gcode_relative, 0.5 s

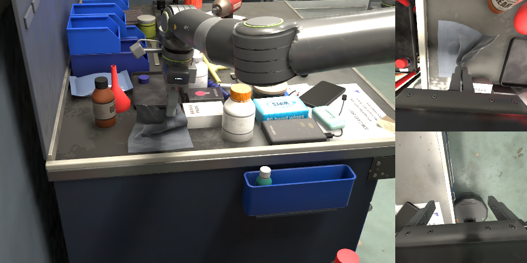R 596 66 992, 0 0 -100, 0 -100 0, 110. L 355 706 969, -1 11 -99, 100 1 -1, 2. Camera -534 794 1496, 82 -14 -55, -15 -99 3

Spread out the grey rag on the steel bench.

T1 G91 G1 X-0.3 Y-0.1 Z0.2
T2 G91 G1 X-16.7 Y-8.4 Z5.7 A-2.1 B-5.1 C3.2 S3.6
